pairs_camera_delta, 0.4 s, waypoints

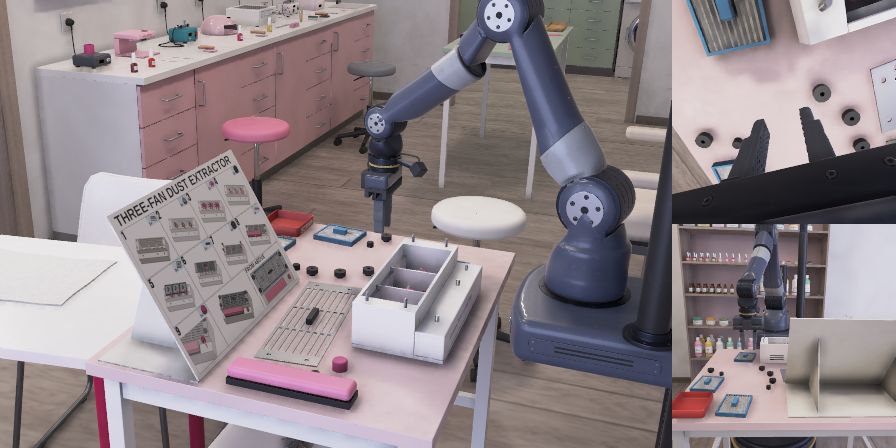R 98 0 1755, -1 94 35, -36 32 -88, 34. Base. Camera 718, 2 -94 -35

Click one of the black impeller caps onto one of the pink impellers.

position x=-19 y=-2 z=+112 rotation rx=+0.4 ry=+0.0 rz=+0.1 | base forward=+0 left=+0 turn_left=+0.0
